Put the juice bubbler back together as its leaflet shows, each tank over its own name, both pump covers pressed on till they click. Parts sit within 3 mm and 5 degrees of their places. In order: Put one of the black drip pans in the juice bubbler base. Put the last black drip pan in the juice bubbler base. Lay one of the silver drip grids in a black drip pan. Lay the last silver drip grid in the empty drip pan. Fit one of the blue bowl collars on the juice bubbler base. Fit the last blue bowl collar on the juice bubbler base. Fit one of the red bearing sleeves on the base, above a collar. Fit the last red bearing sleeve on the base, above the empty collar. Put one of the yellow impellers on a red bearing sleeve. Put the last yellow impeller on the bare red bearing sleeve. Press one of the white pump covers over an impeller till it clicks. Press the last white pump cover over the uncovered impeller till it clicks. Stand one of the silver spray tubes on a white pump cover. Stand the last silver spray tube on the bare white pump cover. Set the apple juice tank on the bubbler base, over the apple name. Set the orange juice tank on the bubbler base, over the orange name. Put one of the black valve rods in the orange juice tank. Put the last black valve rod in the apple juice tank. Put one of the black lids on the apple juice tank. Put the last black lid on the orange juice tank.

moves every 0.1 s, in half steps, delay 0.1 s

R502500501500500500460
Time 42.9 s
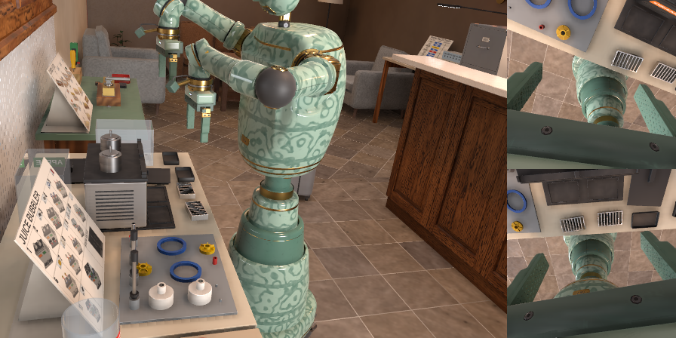C523 R442582612500600500457500590110e434522683 L473606556500600500457501590110e521555503

R500514515500500500460 L511492484
R499536539500502500460 L527482458
R499554560499504502460 L540472437
R498566570499504502460 L546468424
R497572574499504502487 L549466419
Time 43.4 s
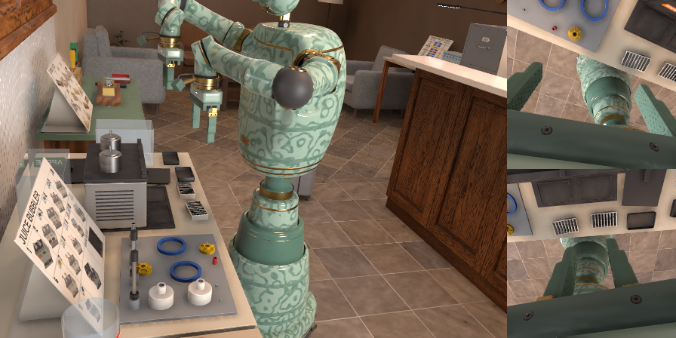C523 R441592621499600500458500591025e432526690 L479602546500600500457500590110e530553499

R497574574499504502500 L549466419
R496576576499504502500 L550466417
R497574574499506502500 L549466419
R497574574501506502500 L549466419
R497576572501504502500 L549466421
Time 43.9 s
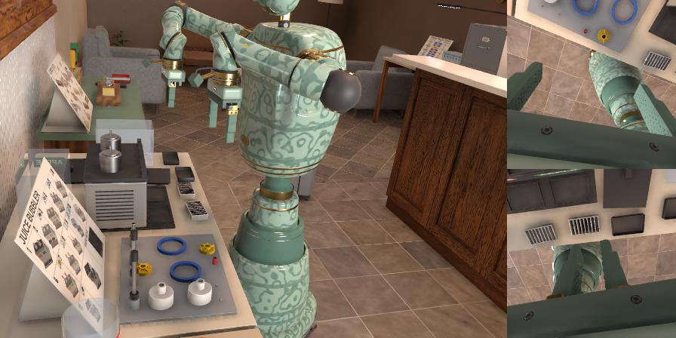C523 R440612641498600499462500593022e433538710 L493593524500600500457500590110e555551495

R497578572501504502500 L542472431
R497576574499504502500 L533478445
R496574576499504504500 L520486466
R496576576501506504500e543554565 L508492486
R496574576e550558563
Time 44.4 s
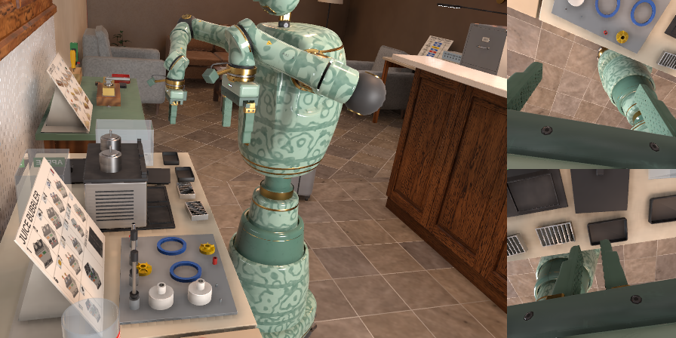C523 R439633661496600498466500594022e440551728 L501587510500600500457500590110e569552496

R495574578499504502500 L500500500
R494574577499506502500
R494572575501506502500
R494574575501504502500
R494574575499504504500
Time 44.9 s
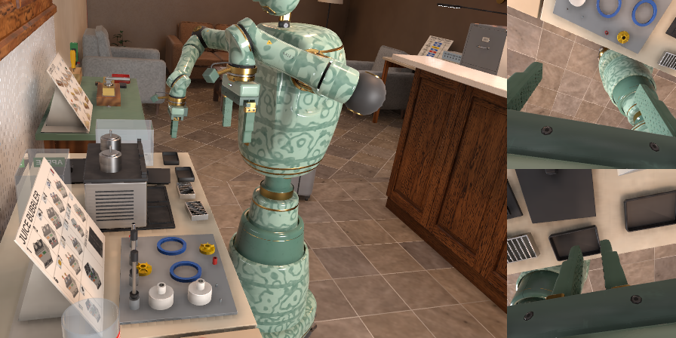C523 R437656683494600498471500596022e456562744 L501587509500600500457501590110e569552496

R495576574499504504500
R494576567499504502500e515518507
R496570549499504502500e502522499
R498562527
R497540510
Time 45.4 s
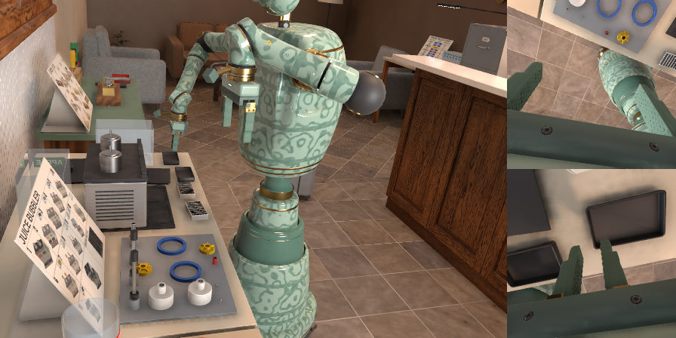C523 R436674698493600498474500597022e459566746 L501587509501600499457501590110e569552496

R499516502
hold
hold
hold
hold
R499522496500502500500
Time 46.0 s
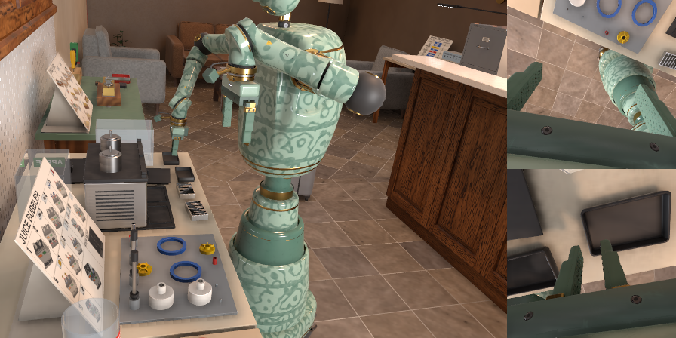C523 R436678698492600498474500597022e457568744 L501587509501600499457501590110e569552496

R498544491
R498548493
R499538498
R502520501
hold
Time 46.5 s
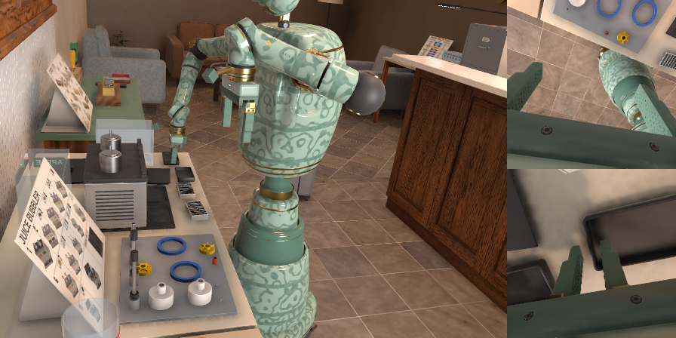C523 R436688697493600498475500597022e452574739 L501587509501600499457501590110e569552496

hold
hold
R500500500499500502478
hold
hold
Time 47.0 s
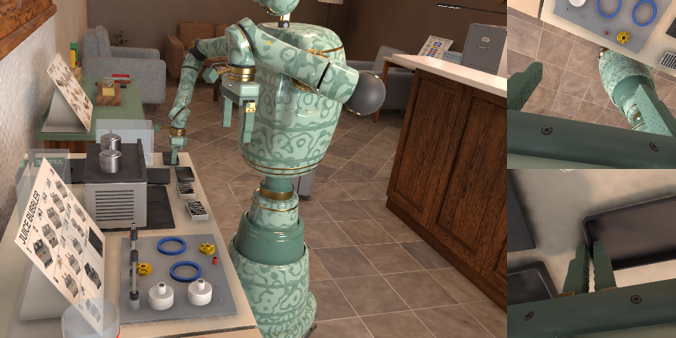C523 R436688697492600497475500597002e452574738 L501587509501600499457501590110e569552496

hold
R501488496
R502466486
R503454463
R506456433
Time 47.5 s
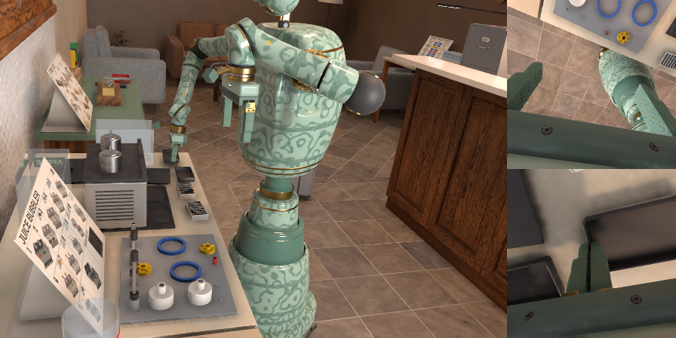C523 R436684695491600497475500597002e453573740 L501587509501600499457501590110e569552496

R508462411
R506468404
R506470404e454512444
R506472404499500502500e452512436
R507478400501498504500
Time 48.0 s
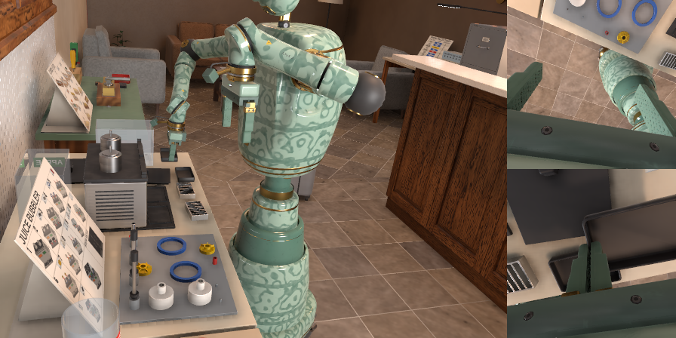C523 R438674671491600498475500597002e445574731 L501587509501600499457501590110e569552496

R505486399
R501494398501498504500
R497498397
R497500397499498504500
R497500397499498504500
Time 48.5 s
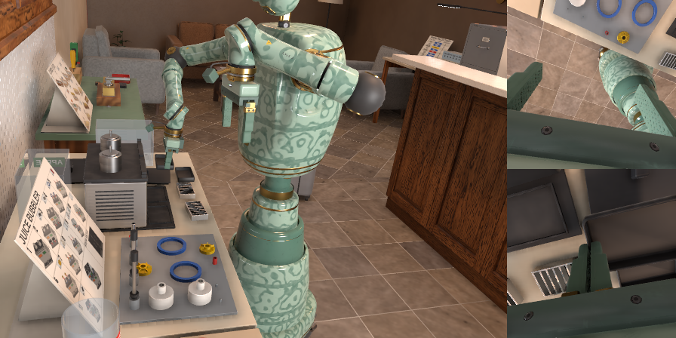C523 R438672643488599498474498596002e433580708 L501587509501600499457501590110e569552496

R497500399501498504500
R496502401501498504500
R496508401501498504500
R498514403
R497526426499498504500
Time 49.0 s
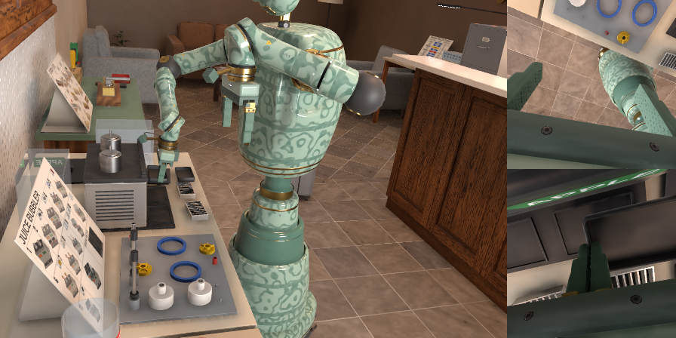C523 R437674616485599500472496596002e430585681 L501587509501600499457501590110e569552496

R498540464
R500538494
R499518502
R501504502
hold
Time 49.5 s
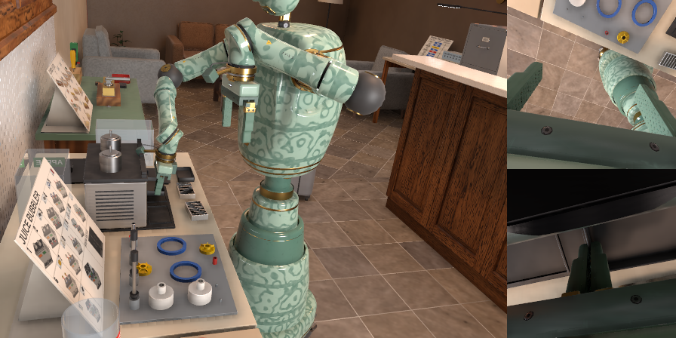C523 R437681608483599499472496596002e434591671 L501587510501600499457501590110e569552496

hold
R501510502501500498500
R506518502502500499500
R506518502
R504514501
